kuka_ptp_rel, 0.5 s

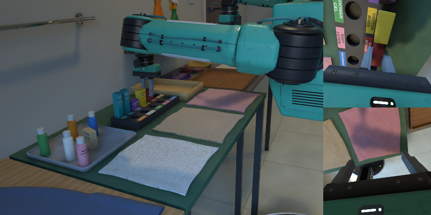R joints 114 60 -92 126 -69 98 -113, 431 -257 989, 0 0 -100, 0 -100 0, 110. L joints 96 6 -106 65 102 -79 153, 690 -20 814, 0 0 -100, 99 10 0, 21. Torso joints 493. Base. Camera -68 942 1173, 55 -77 -33, -82 -57 -6

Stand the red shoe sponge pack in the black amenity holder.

L: PTP_REL {A1 -0.03, A2 -0.05, A3 -0.01, A4 -0.08, A5 0.01, A6 -0.06, A7 -0.04}
L: GRIP(37.4)
